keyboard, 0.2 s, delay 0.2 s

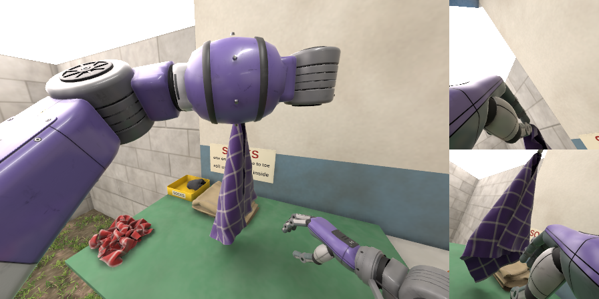R 178 334 317, -47 72 51, -21 -65 73, 41, tips 15 19 124, 21 75 125, 4 75 126, -13 76 122. L 56 -17 449, -30 57 76, 22 82 -53, 0, tips 14 -41 124, 16 -54 125, 6 -45 62, -10 -43 56. Base. Head 25 15. Camera 1336, 0 26 97, 100 0 0

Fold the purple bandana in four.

R> a6 r4 w4 k1 e5 j5
